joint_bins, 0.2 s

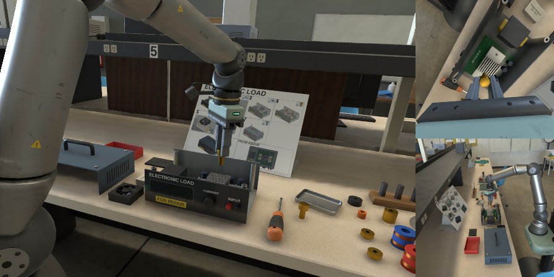R joints 41 11 16 101 -3 68 -154, 447 -209 152, 0 1 -100, 77 64 0, 24. Torso joints 442. Base. Camera -194 -362 388, 91 28 -30, 31 -95 6

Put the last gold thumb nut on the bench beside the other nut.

138 136 120 117 128 131 121 0 128 128 128 128
